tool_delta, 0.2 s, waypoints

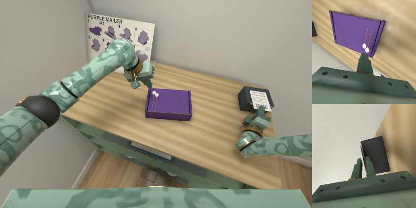R 482 526 332, 59 0 81, -1 100 1, 12. L -29 451 420, 39 91 15, -92 37 16, 0. Base. Head 0 55. Camera 1399, 0 82 57, 100 0 0

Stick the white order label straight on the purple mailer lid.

R500500500500500500488 L500500500500500500501 B500500500
